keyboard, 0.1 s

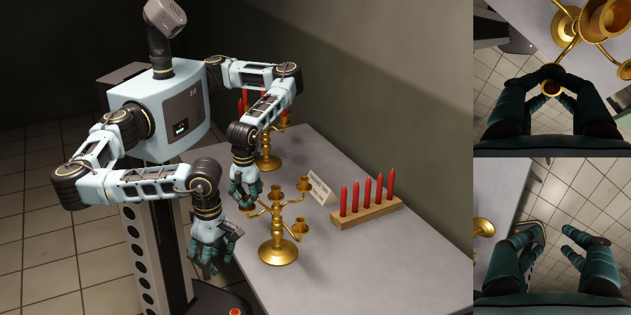R -101 739 834, 0 100 0, -63 0 -78, 28, tips 19 -22 131, 19 22 131, -19 22 131, -19 -23 131. L -27 824 1181, -1 100 0, 88 1 -47, 0, tips 21 -2 126, 19 -9 132, -19 -4 128, -19 7 130. Base. Camera 1828, -3 50 87, 100 7 0

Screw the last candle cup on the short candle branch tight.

L> z24 thumb 0 8 1 index 0 -10 2 middle 0 -9 2 ring 0 9 2
